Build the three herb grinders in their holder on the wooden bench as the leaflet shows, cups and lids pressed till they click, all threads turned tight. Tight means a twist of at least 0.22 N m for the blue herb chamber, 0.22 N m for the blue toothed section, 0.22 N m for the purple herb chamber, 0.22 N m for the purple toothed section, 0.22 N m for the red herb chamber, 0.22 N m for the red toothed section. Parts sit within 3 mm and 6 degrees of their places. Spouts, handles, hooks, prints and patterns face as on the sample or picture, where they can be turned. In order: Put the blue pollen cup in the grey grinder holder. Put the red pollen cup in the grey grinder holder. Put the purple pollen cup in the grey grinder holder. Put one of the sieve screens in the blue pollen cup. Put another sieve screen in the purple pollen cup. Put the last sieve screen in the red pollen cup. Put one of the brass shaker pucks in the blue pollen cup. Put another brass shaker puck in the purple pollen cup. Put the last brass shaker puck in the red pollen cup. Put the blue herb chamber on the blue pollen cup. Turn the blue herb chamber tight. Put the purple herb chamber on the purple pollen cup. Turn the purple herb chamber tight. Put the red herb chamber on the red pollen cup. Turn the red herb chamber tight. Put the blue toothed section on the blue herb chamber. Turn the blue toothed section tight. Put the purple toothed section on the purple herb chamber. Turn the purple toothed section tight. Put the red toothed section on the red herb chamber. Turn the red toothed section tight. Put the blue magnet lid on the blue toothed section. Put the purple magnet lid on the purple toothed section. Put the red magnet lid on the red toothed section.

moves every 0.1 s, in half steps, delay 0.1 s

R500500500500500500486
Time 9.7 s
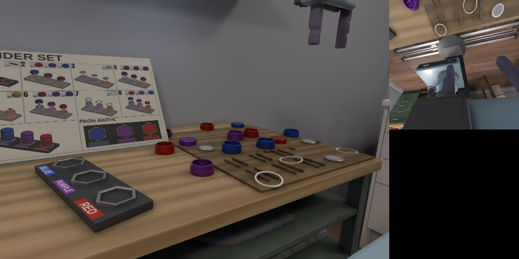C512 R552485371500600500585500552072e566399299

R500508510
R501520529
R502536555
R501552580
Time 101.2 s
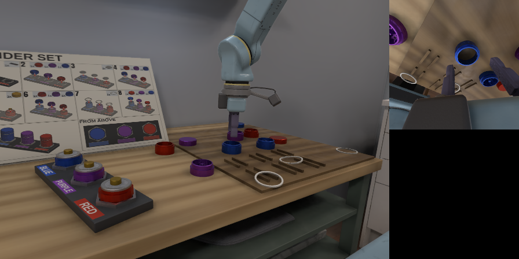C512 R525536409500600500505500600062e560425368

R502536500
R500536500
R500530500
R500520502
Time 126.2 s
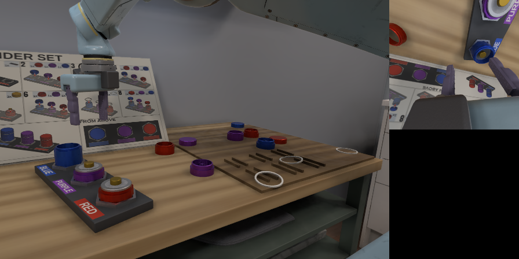C512 R450524393500600500460500408060e501465331

R569512566500406500500e527474548
R569514564500404500500
R570514558500404500500
R571512555500406500500
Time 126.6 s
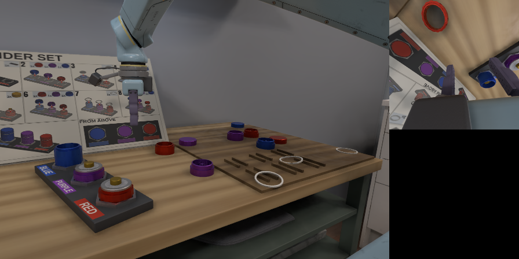C512 R465526408500600500529500404060e507458342

R575512553500404500500
R578512552500404500500
R580514548500404500500
R583514545500404500500
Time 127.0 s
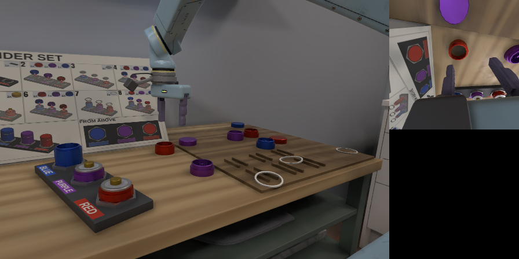C512 R481529420500600500585500447060e517451354

R587512543500404500500
R593512545500404500500
R597512545500404500500e563478551
R599512544500404500500
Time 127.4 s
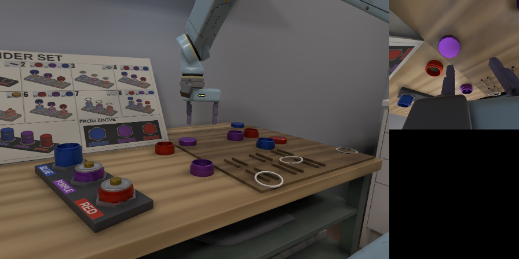C512 R500532430500600500599500517060e530445366

R601512546500406500500
R601512546502410500500
R584510539502426500500
R560508528500448500500
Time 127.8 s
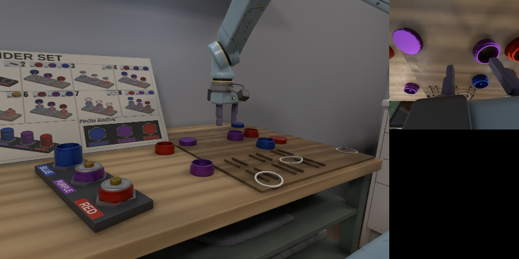C512 R521535440500600500565500576060e546441377

R531504516500472500500
hold
hold
hold
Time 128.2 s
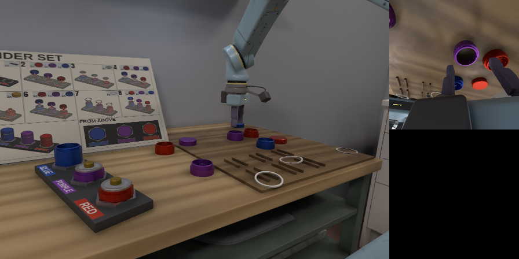C512 R530536444500600500543500590060e553441381

R498512498
R496526497
R498534498
R500532500
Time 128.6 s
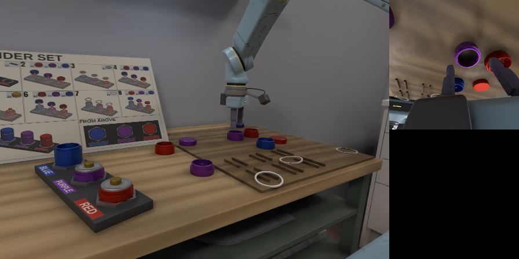C512 R529539444500600500544500590060e552442382

R502528500
R502522502
hold
R500502500500502500460
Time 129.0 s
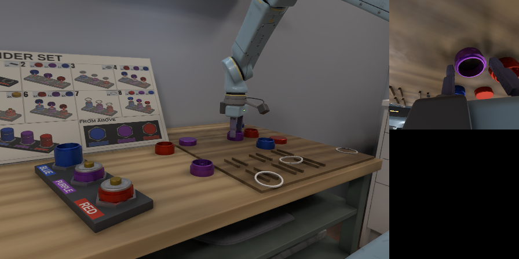C512 R529545444500600500544500590060e552446384

R500500500500500500460
R502500502500500500460
R502500502500500500460
R500500500500500500490
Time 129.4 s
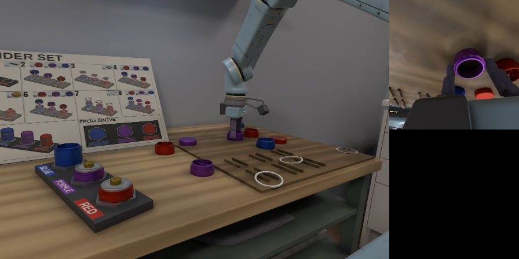C512 R530545445500600500544500590052e552446384

R500500500500500500490
R500500500500500500490
hold
hold
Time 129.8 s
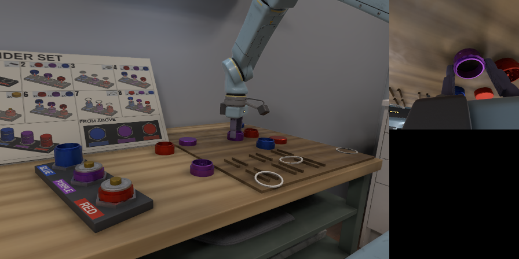C512 R530545445500600500544500590051e552446384

hold
R495482493500494500500
R487464481500484500500
R468464453500458500500
R451478427500430500500
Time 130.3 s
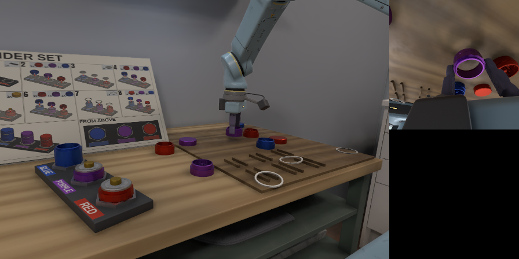C512 R528541442500600500536500593051e552443382

R440484413500416500500
R438484412500412500500e490464459
R439486417500412500500e489470463
R435486416500412502500e492476468
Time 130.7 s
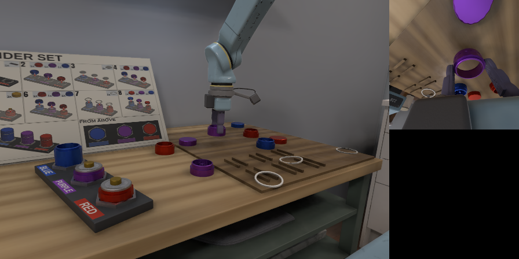C512 R515537423501600500474500597051e551435374

R436486420500412502500
R434486422500410500500
R433486428500412500500
R428486429500414502500
